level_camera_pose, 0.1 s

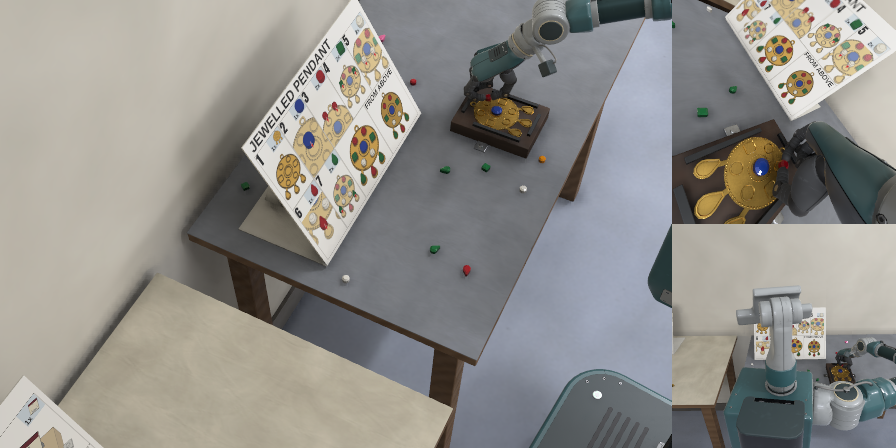R 265 1431 1324, 1 100 0, -100 1 -4, 3, tips 17 34 106, 19 58 108, 7 45 63, -10 43 56, -22 42 51. Base. Camera 1471, -3 81 58, 100 3 0
R566858581501600500400501496003t500500500i500500500m500500500r500500500l500500500 B500500500

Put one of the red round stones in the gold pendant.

R566859581501600500400501496000t500503499i501494497m500499501
